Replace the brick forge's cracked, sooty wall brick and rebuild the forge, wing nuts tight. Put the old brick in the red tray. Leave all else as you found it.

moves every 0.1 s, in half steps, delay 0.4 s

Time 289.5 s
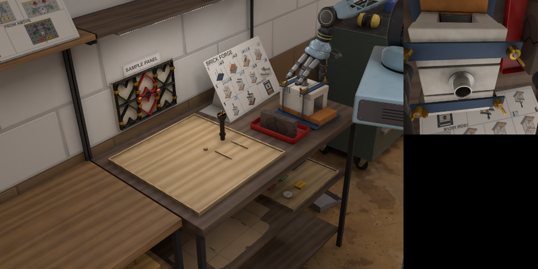C531 R605718719477597499427482435152t500414679i530624657m500591678r470625657e696592653

R513500502
R504500502
R493496504
R495478503
R496460498e501468495
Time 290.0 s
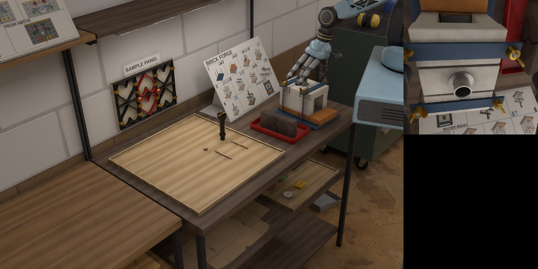C531 R605718719477597499427482434152t500413678i530624657m500591678r470625657e696593653

R483458475t500497498e501468495
R463468455t500506503e495462496
R444484435t500508505e483464503
R436494424t500508504e476468507
R433498416e473470509
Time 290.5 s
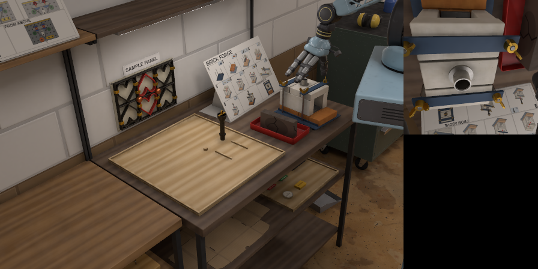C531 R605713720478597499426482436152t500399672i530624657m500591678r470625657e695589653

R436500417t500503501e469474511
R437500418e463472512
R439502422e461480513
R450516437e467496514
R466530457e474512515
